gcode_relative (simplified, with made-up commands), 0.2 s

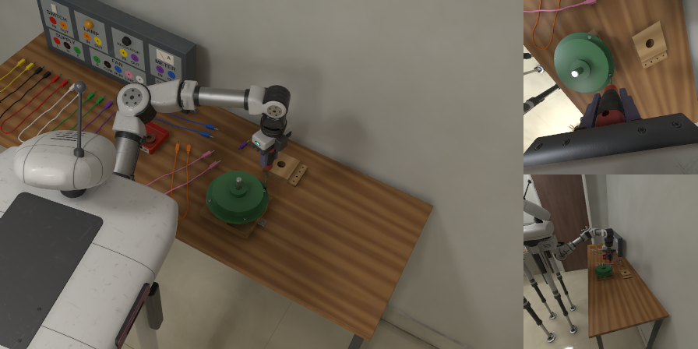R 654 -284 220, 0 0 -100, 90 -43 0, 32. Base. Camera -461 -525 1569, 61 14 -78, 32 -94 8

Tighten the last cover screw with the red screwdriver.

G91 G1 X-0.6 Y-0.1 Z0.2 A0.1 B-0.1 C25.5 S1.2
